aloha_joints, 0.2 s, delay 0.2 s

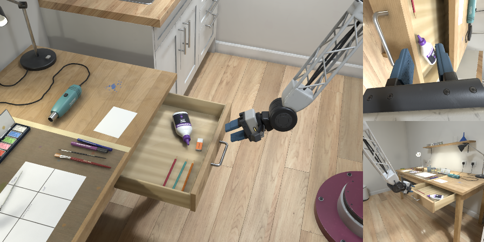R joints -36 -10 71 88 30 -34 80, 686 413 143, 84 27 -46, 48 2 88, 38. Camera 508 1448 1148, 25 -70 -68, -95 -33 -1
[-0.621, -0.173, 1.233, 1.540, 0.516, -0.588, 1.405, 0.40]

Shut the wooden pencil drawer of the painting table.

[-0.737, -0.050, 1.290, 1.491, 0.802, -0.965, 1.295, 0.36]
